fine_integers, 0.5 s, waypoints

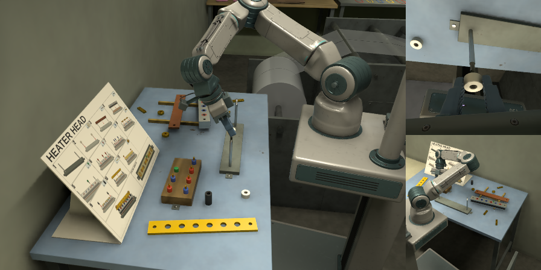R 365 155 159, -41 -20 -89, 43 -90 0, 25. Base. Camera 162 1023 702, 27 -80 -54, -95 -32 -1
36453,15539,15857,28845,6464,-6916,2464,0,0,0

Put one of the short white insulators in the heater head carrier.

36352,15436,8561,28885,6341,-6934,0,1,0,0
